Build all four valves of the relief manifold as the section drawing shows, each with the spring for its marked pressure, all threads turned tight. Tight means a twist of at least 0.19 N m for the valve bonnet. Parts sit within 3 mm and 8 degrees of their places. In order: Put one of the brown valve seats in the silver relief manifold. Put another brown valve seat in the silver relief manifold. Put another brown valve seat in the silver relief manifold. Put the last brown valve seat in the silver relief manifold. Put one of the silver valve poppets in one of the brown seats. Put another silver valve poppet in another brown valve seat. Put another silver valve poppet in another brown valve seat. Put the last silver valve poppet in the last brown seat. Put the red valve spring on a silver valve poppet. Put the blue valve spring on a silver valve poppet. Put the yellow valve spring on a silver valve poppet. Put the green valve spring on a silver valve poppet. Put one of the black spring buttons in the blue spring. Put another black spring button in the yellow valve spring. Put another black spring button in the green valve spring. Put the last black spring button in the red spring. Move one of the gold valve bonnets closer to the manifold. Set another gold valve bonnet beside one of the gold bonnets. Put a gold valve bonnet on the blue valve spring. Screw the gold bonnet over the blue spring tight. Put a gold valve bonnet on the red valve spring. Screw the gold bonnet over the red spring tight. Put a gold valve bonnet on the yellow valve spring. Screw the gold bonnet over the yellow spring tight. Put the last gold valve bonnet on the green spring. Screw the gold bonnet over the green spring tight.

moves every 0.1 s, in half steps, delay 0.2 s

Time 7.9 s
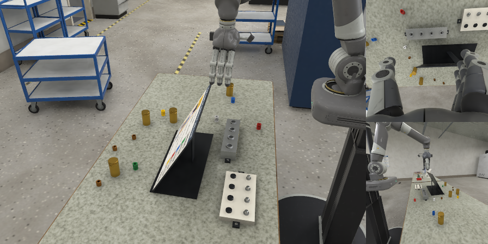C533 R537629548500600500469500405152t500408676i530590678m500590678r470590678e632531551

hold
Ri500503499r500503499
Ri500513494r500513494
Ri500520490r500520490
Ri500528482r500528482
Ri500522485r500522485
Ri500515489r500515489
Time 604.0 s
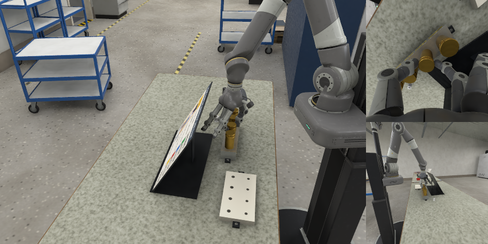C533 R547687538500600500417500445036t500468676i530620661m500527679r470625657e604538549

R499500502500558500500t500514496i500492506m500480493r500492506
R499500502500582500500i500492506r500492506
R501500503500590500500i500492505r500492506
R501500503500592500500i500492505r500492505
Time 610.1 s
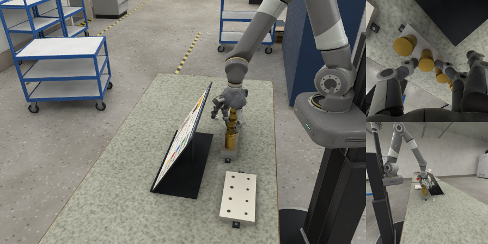C533 R547687539500600500448500585040t500466676i530601673m500529678r470608670e601535538

R499500497500392500500i500513490r500509493
R500500500500394500500r500508493
R500500500500394500500i500506495r500509492
R501500498501400498500r500505496
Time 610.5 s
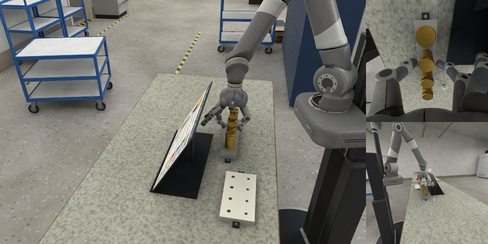C533 R547687538500600500402500519046t500464676i530618662m500533678r470616665e603536543

R500500500501440498500r500505496
R500500500500480500500i500501499
Rr500502498
R500500500
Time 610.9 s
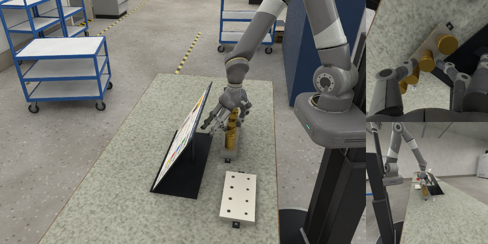C533 R547687538500600500412500453046t500464676i530624658m500533678r470623659e604537548

Rt500505500m500496500
Rt500506500m500495500
Rm500495500
Rt500506500m500495500
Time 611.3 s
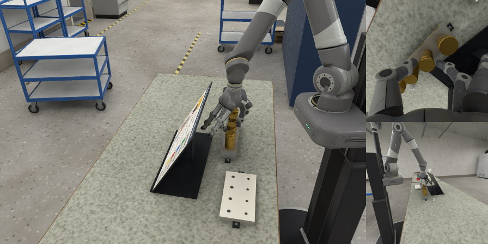C533 R547687538500600500413500452046t500464676i530625657m500533678r470622659e604538548

Rt500500499m500495500
Rt500504499i500499500m500495499r500502498
Rt500509497i500495504m500488496r500499501
Rt500514496i500493506m500481493r500495504
R500500500500506500500t500515496i500492506m500480493r500492506
R500500500500538500500t500515496i500492506m500480493r500491507e499498497
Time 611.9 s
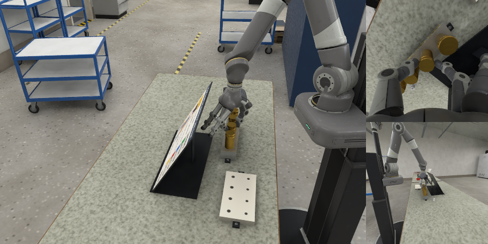C533 R547687538500600500412500452036t500468676i530624658m500528678r470622660e604538548

R500498500500572500500i500492506r500492506
R500498500500584500500i500492505r500492505
R499498502500586500500i500492505m500479493r500493504
R499498502500586500500i500492505r500495503
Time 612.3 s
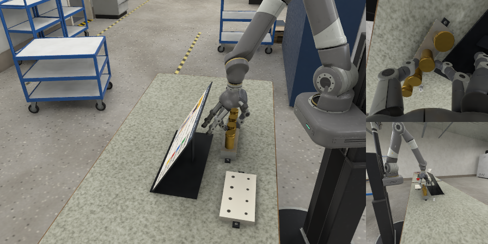C533 R547687538500600500402500479034t500470676i530614665m500527678r470613667e603537547

R499498502500586500500i500492505r500493504
R499500502500586500500i500492505r500493504
R500500500500586500500i500491504m500480493
R502498501502586501500
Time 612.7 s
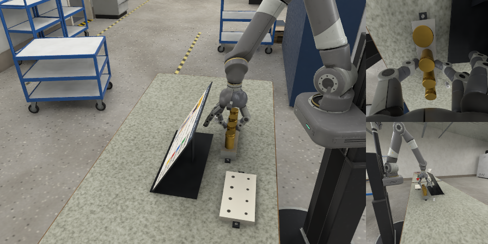C533 R547687538500600500410500544034t500470676i530604671m500527678r470605672e602536541

R501498503502580501500i500495502r500497501e501496487
R501500503500550500500
hold
Rr500497501
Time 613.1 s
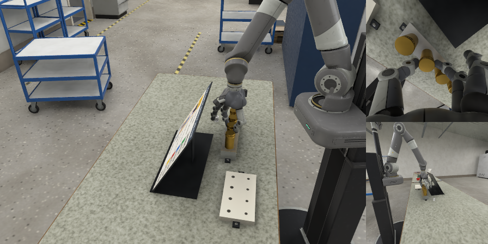C533 R547687538500600500449500586034t500470676i530596675m500527678r470600674e601535537

hold
Rt500511497m500485495r500498501
Rt500504499m500495499r500501500
Rt500499500m500501500r500502499
Rt500498500m500502500
R500500500500490500500t500497500m500503500
R500500500500454500500t500496500m500504500
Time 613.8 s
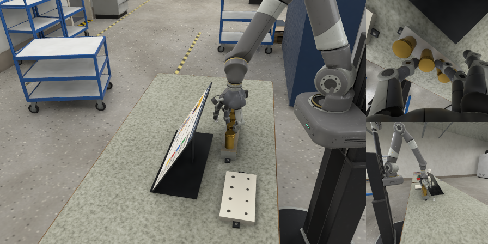C533 R547687539500600500462500593036t500468676i530594676m500527678r470596676e601535537

R500500500500418500500
R498500499500404500500t500498500i500507497m500503500r500507497
R499500497500404500500i500516491m500502500r500517491
R499500497500404500500i500517491r500519488
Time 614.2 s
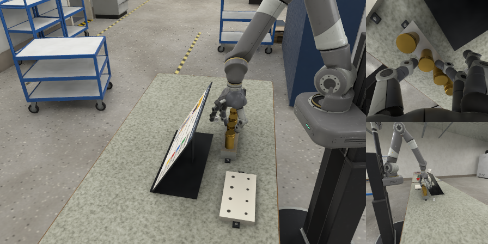C533 R547687539500600500434500575043t500465676i530594676m500531678r470597675e601536539

R501500498500402500500i500516490r500518487e509506528
R500500500500402500500i500514490r500510492
R500500500500404500500i500512490r500509493
R501500498500404500500i500509493
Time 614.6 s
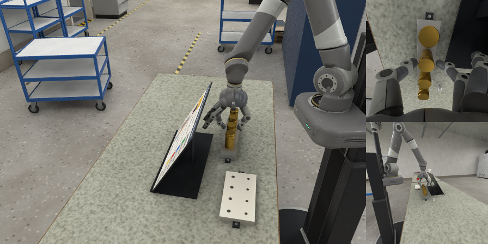C533 R546687538500600500400500509046t500464676i530611667m500533678r470615665e603537544

R501500498500410500500r500503497
R500500500500444500500i500503498
hold
hold
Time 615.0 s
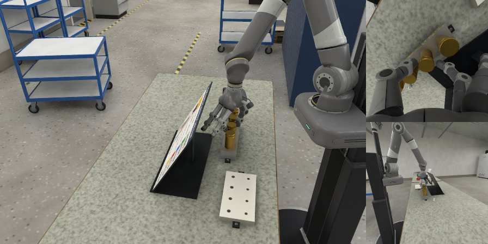C533 R547687538499600500420500440046t500464676i530624657m500533678r470624657e604538549

Rr500503497
Rt500505500m500496500r500505496
Rt500506500m500495500
Rm500495500
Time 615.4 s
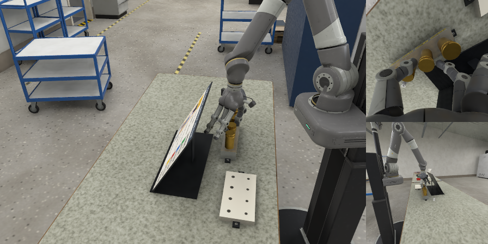C533 R546687538499600500425500434046t500464676i530625657m500533678r470620662e604538550

Rt500502500m500495500
Rt500500499m500495500
Rt500502499m500498499
Rt500508498i500498502m500492497r500500499
Rt500514497i500494505m500485495r500496503
R500500500500506500500t500516495i500491508m500480493r500492506
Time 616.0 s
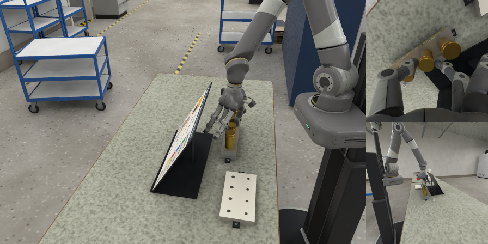C533 R546687538499600500425500434037t500467676i530625657m500527678r470623659e604538550

R500498500500538500500i500492507r500493506
R500498500500572500500i500492506m500480493r500495504e496494484
R500498500500588500500t500514496i500492506r500497502
R500498500500592500500i500493505
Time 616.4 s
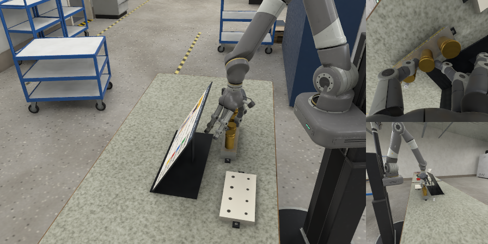C533 R547687538499600500417500444034t500470676i530618663m500527678r470612668e604538549

R500498500500592500500
R500498500500586500500r500498501
R500498500500552500500r500497502
R500498500500516500500
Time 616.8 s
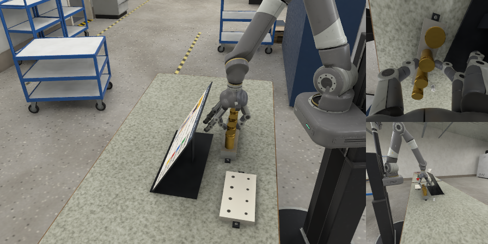C533 R547687538500600500401500510033t500470676i530607671m500527678r470609670e602536544

Rr500496502
Rr500498501
R500498500500502500500t500516495m500476491
R500498500500506500500t500522492m500468486r500498501
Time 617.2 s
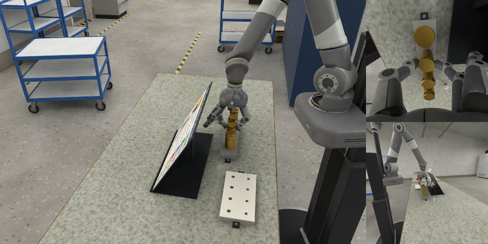C533 R547687538500600500405500533033t500470676i530606671m500527678r470604672e602536542

R500500500500514500500t500523492m500466486
R500498500500534500500r500497501
R499498502500552500500i500502499m500466486r500497501
R499498502500560500500r500497501
